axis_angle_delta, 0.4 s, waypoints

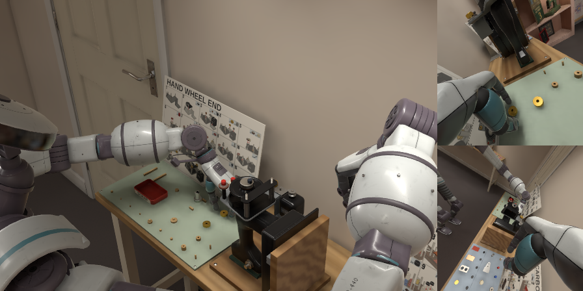R 687 -416 1167, -2 -17 -99, 10 98 -17, 4, tips 22 40 153, 24 76 155, 8 54 93. L 766 121 794, 0 -4 -100, -17 98 -4, 23, tips 22 -27 154, 23 -86 155, 9 -54 92. Base. Camera -111 -908 1948, 53 63 -56, 75 -67 -4

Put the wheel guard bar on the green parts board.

right position: 0.0 0.0 0.0; rotation: 0.12 -0.51 -0.85 0.5; gripper: 0.3; thumb: 0.0 0.0 0.0; index: -0.1 0.0 0.0; middle: 0.0 0.0 0.0
left position: -0.6 -0.2 7.3; rotation: -0.09 0.03 1.00 6.3; gripper: 3.9; thumb: 0.0 1.1 0.0; index: -0.1 -1.4 0.0; middle: 0.0 0.0 0.0
base: 0.0 0.0 0.0
